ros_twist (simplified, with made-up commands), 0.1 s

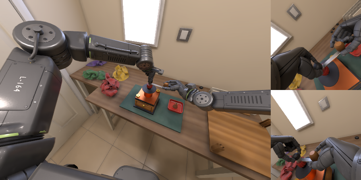R 545 -84 229, 22 91 -36, 97 -24 0, 18, tips 13 18 104, 13 61 105, 5 36 62, -8 34 56, -18 33 50. L 566 -2 237, -1 1 -100, -94 33 1, 11, tips 14 -22 105, 13 -54 105, 6 -36 56, -8 -33 51, -18 -33 46. Base. Camera 135 14 575, 70 13 -70, 18 -98 0

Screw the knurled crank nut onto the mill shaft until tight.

right_twist: {linear: {x: 0.000, y: 0.000, z: 0.000}, angular: {x: 0.00, y: 0.00, z: 0.00}}
right_gripper: {position: 0.018}
right_thumb: {thumb_x: 0.000, thumb_y: 0.000, thumb_z: 0.000}
right_index: {index_x: 0.000, index_y: 0.000, index_z: 0.000}
right_middle: {middle_x: 0.000, middle_y: 0.000, middle_z: 0.000}
right_ring: {ring_x: 0.000, ring_y: 0.000, ring_z: 0.000}
right_little: {little_x: 0.000, little_y: 0.000, little_z: 0.000}
left_twist: {linear: {x: 0.000, y: 0.004, z: 0.000}, angular: {x: 0.03, y: -0.09, z: -1.70}}
left_gripper: {position: 0.000}
left_thumb: {thumb_x: 0.000, thumb_y: 0.000, thumb_z: 0.000}
left_index: {index_x: 0.000, index_y: 0.000, index_z: 0.000}
left_middle: {middle_x: 0.000, middle_y: 0.000, middle_z: 0.000}
left_ring: {ring_x: 0.001, ring_y: 0.001, ring_z: -0.017}
left_little: {little_x: -0.001, little_y: -0.010, little_z: -0.010}
cmd_vel: {linear: {x: 0.000, y: 0.000}, angular: {z: 0.00}}
